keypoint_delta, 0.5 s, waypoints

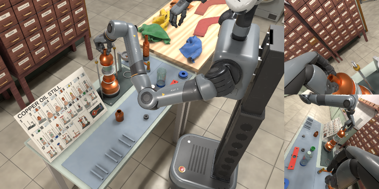R 200 837 1292, 0 100 0, -87 0 -49, 9, tips 17 34 123, 25 60 124, 6 59 125, -13 40 67. L -193 858 1078, -2 100 3, 81 3 -58, 14, tips 16 -30 124, 25 -62 125, 6 -59 125, -14 -43 56. Base. Camera 1956, 0 74 67, 100 0 0

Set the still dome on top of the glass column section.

R501500500495500498503500502t500499500i500501500m500500500r500500499 L500499500508500495494499505t500504500i500496500m500495500r500500500 B500500500
